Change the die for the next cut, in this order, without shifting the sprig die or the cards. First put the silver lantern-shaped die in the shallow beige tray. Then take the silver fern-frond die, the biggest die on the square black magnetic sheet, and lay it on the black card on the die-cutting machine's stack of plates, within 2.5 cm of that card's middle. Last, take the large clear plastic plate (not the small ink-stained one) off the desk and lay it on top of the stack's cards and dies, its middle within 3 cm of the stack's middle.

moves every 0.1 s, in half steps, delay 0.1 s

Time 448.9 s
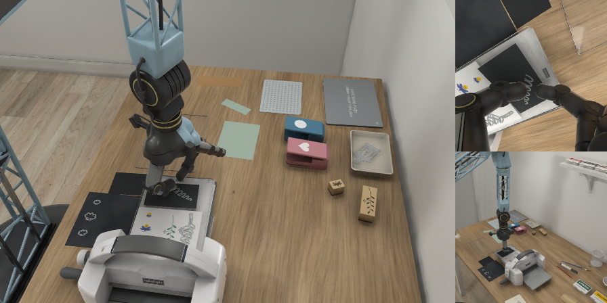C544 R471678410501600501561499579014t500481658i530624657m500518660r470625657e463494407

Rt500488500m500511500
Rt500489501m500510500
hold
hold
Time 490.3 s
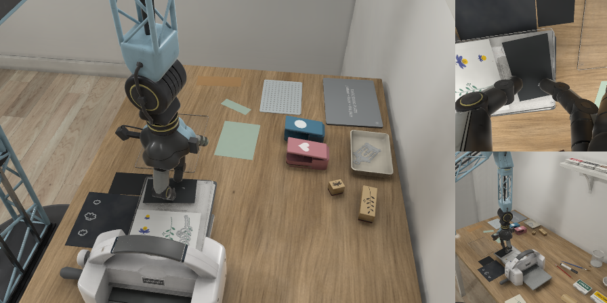C544 R470676407501600506523494597026t500474676i530621660m500524678r470625657e459492399

R488498498506472499500
R492504497504480499500
R494510499502488498500
hold
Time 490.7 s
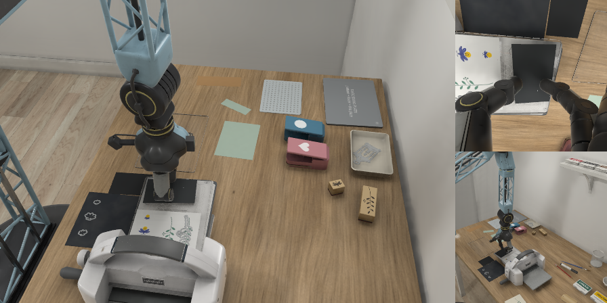C544 R468676406500600509505491600026t500474676i530621660m500524678r470625657e457492393

hold
R500500500
hold
hold
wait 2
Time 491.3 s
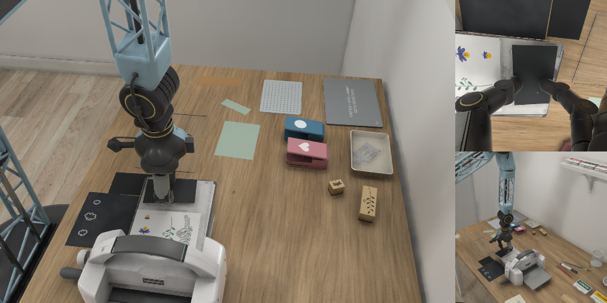C544 R467677406500600509504491600026t500474676i530621660m500524678r470625657e457493392

hold
hold
R500502500
hold
R500504500
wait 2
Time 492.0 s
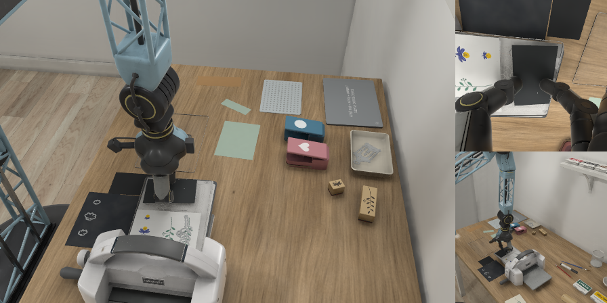C544 R467677406500600509504491600026t500474676i530621660m500524678r470625657e458494392

hold
R500500500
R500502500
hold
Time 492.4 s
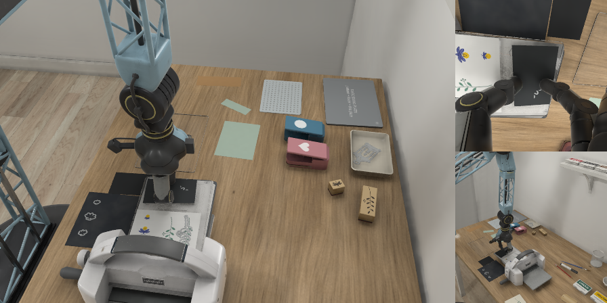C544 R467677406500600509504491600026t500474676i530621660m500524678r470625657e458494392

R500500500
hold
hold
hold
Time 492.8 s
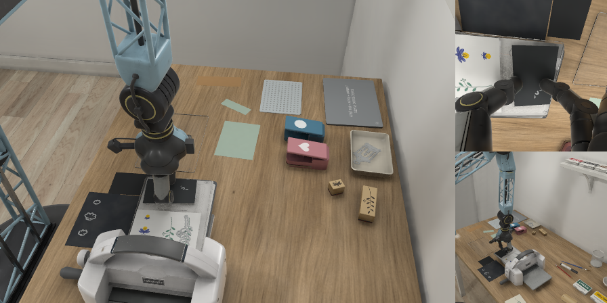C544 R467678406500600509504491600026t500474676i530621660m500524678r470625657e458494392

hold
hold
hold
hold
